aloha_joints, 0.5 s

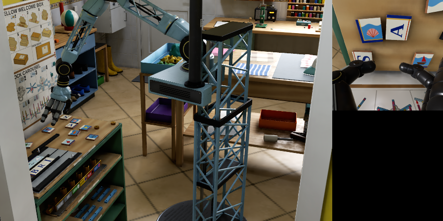R joints -13 56 16 98 -34 22 -54, 713 318 59, 13 8 -99, -29 96 4, 49, tips 0 -37 158, 30 122 159, 0 35 161, -30 124 157. Torso joints 687. Base. Camera -979 1643 978, 55 -74 -40, -80 -59 -1
[-0.236, 0.977, 0.285, 1.707, -0.586, 0.377, -0.947, 0.32, 0.000, -0.037, 0.158, 0.030, 0.122, 0.159, 0.000, 0.035, 0.161, -0.030, 0.124, 0.157, 0.687, 0.000, 0.000, 0.000]

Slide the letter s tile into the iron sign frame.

[-0.146, 0.990, 0.281, 1.686, -0.611, 0.365, -1.017, 0.32, 0.000, -0.037, 0.158, 0.030, 0.126, 0.156, 0.000, 0.035, 0.161, -0.030, 0.124, 0.158, 0.687, 0.000, 0.000, 0.000]
